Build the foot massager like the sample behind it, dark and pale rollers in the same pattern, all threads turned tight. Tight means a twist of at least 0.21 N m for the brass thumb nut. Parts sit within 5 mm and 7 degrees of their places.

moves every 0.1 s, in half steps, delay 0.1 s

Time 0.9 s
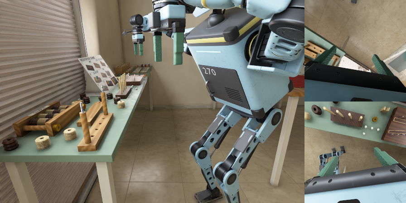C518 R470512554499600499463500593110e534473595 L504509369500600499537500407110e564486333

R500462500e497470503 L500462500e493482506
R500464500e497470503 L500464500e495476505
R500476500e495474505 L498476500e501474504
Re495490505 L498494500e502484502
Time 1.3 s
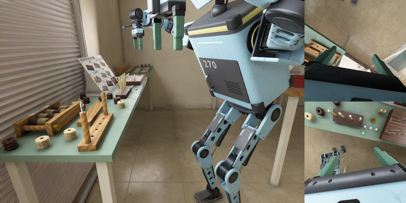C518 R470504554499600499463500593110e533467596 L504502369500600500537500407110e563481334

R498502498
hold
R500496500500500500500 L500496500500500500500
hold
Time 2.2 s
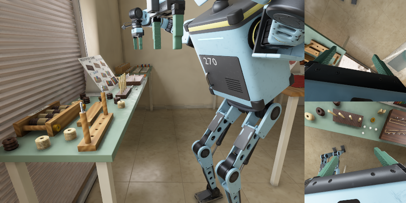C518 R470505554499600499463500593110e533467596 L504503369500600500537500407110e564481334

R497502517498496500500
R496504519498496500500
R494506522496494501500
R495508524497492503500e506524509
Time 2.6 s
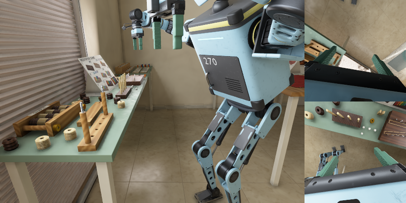C518 R469506558499600497460502592110e534470598 L504502369500600500537500407110e564481334

R493508526497490503500e506526509
R494510528496488501500e499526506
R494512528498488500500e499526506
R491516524498486500500e499528506
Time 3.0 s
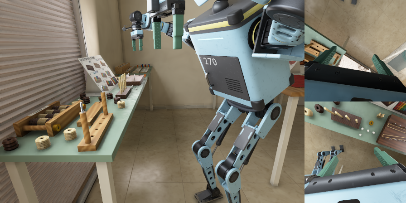C518 R467508565498600494452504587110e535476600 L504502369500600500537500407110e564481334

R489518525496484501500e497528505
R488518523496484501500e495530503
R488518521496482501500e492528502
R485518517498480500500e488530501
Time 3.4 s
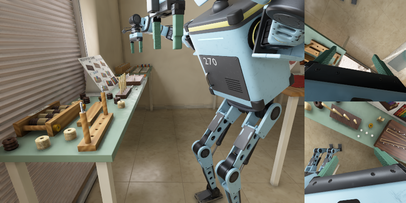C518 R465512570498600491441507580110e534483601 L504503369500600500537500407110e563481334

R484516514498478500500e485528499
R482516512498478500500e483526497
R482516510500478502500e481522496
R481512506500476502500e481518496
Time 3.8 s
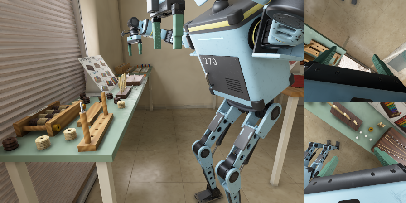C518 R461515572499599489428507569110e530488600 L503503369500600500537500407110e564481334

R480510504502476502500e478514494
R480506504502476502500e478510492
R480504504504476501500e478508492
R482502502504478499500
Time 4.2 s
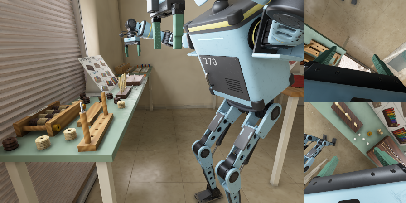C518 R457517573500600490418505557110e527490599 L504503369500600500537500407110e564481334

R482498502504478501500
R482496502504480501500
R484494501504482501500e482498492
R484492501504482501500e482498492
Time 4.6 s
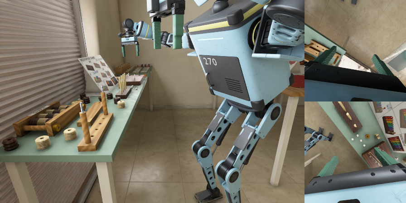C518 R453516573501600494409503541110e521491596 L504502369500600500537500407110e564481334

R486492503506484501500
R489492504506488501500
R490490502504488501500
R492492502502490502500
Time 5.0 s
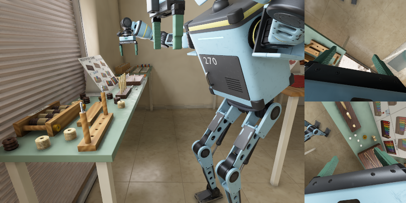C518 R450514574500600498405501531110e517492594 L503503369500600500537500407110e564481334

R495494503502494500500
R497496503502496500500
R498498500502496500500
R500498500
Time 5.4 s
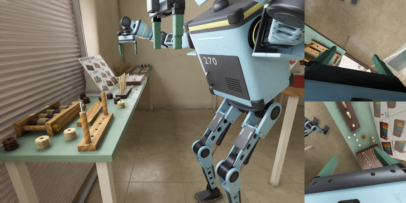C518 R449513575500600500404500528110e516492593 L503502369500600500537500407110e564481334

hold
hold
hold
B501498499
B502495498
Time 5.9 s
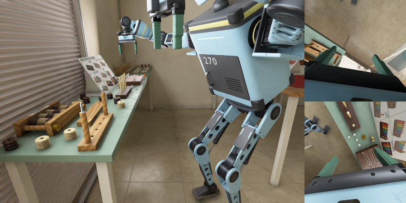C518 R449513575500600500404500527110e516491593 L503502369500600500536500407110e563481334

B503491497
B505487496
B507482495
B508478493
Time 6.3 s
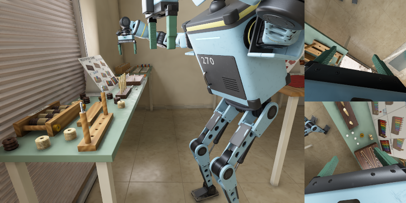C518 R446513581500600500404500529110e514491599 L498502374500600500535500406110e558481339

B509475492
B510473491
B511470490
B512467490
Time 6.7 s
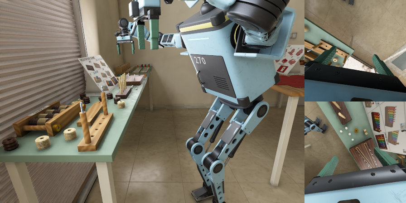C518 R442513592500600500405500531110e510491607 L489502385500600500533500406110e549481347

B513465489
B514464488
B514463488
B514462488
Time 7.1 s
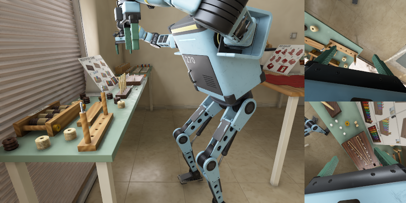C518 R435513610500600500406500534110e504491622 L475502401500600500530500405110e535481360

B514461488
B514462488
B514463488
B513465489
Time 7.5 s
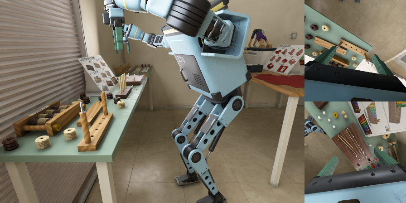C518 R429513630500600500407500537110e498491639 L461502419500600500526500404110e519481376

B512467489
B512469490
B511471491
B510474492
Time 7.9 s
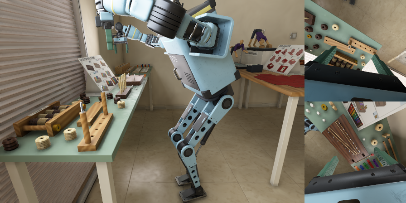C518 R424513646500600500409500540110e493491654 L449502435500600500523500403110e505481391

B508477493
B507481494
B505485495
B504489496
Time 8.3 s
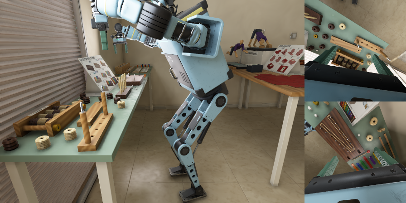C518 R421513658500600500409500542110e490491664 L442502446500600500521499402110e496481401

B503494498
hold
hold
hold
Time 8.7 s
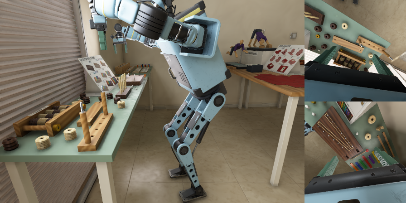C518 R420513660500600500410500543110e489491667 L440502448500600500521500402110e494481404

hold
hold
hold
hold
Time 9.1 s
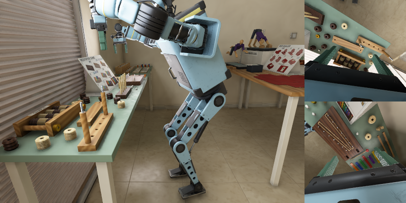C518 R420513660500600500410500543110e489491667 L440502448500600500521500402110e494481404

hold
R487524507500500500460 L505528513500494500460e507498494
R473552516500500500460 L508560527500488500460e514494489
R462574522500500500460 L510590539500482500460e514494489
R458586525500500502467 L514608548502478500468e505506493
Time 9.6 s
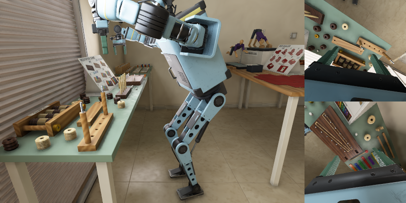C518 R417518662500600500410500543093e488492667 L441509451500600499525499403092e495480403

R456590526e491514494 L515618552502478500500e492530500
R456590526502500500500e470520486 L515620550500478500500e485548507
R456586526 L515620550500478502500e482548510
R461596520 L514622548500478500500e479562515
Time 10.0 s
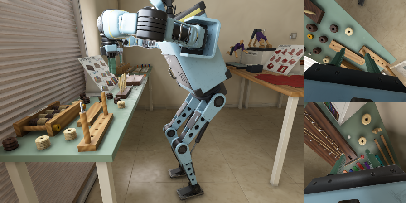C518 R406540668500600500410500543060e481498663 L445537463500600500543499410060e493488404

R469594519 L513616544500480500500e479568517
R479590515 L513604540502484502500
R488572509 L510580527502488502500
R497550503 L505556515500494500500
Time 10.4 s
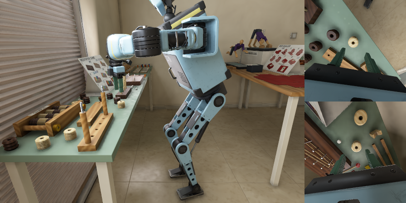C518 R400560671501600500410501543060e476504660 L448561472500600500555500416060e489501407

R500526500 L501530506
L500510502
hold
L500500500500498500500
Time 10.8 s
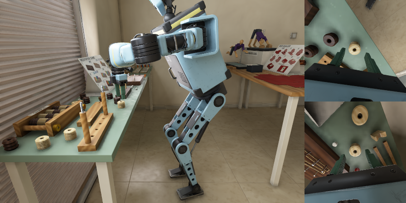C518 R400565671500600500410500543060e476505660 L448567473500600500556500417060e488503408

hold
L500498500500500500500
hold
hold
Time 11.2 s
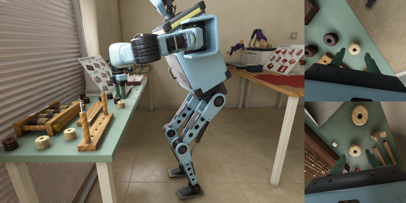C518 R400565671500600500410500543060e476505660 L448567473500600500557500418060e488503408

R502524502 L500522500
R503546503 L498544500
R502552502 L497550503
R502542502 L497540503
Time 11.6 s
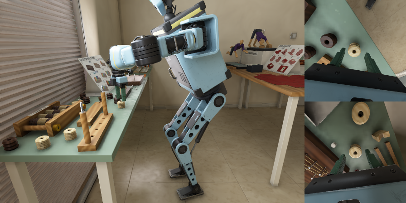C518 R400571672500600500410500543060e476507659 L448572474500600500557500418060e488506409

R502524502 L500524500
hold
L500500500
R500500500500498500469 L500500500500500500469
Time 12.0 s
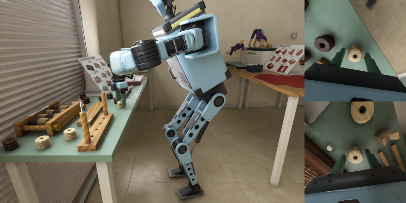C518 R400575672500600500410500543060e476508659 L448577474500600500557500418060e488508410

hold
hold
hold
hold
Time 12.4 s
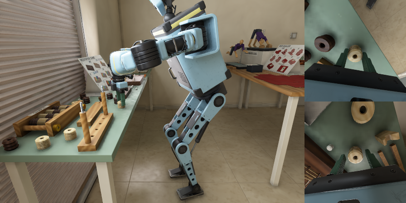C518 R400575672500600500409500542060e476508659 L448577474500600500557500418041e488508410

hold
hold
hold
hold
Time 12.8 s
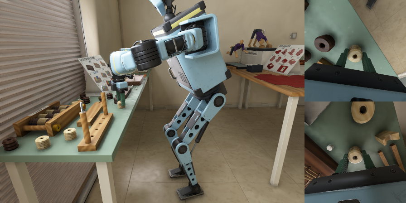C518 R400575672500600500409500542040e476508659 L448577474500600500557500418041e488508410

hold
R500470498 L500470498
R500436492500498500500 L499436496
R504408471500492500500 L498406488500496500500e505448487
R509398447500484500500 L497390478500492500500e510438481
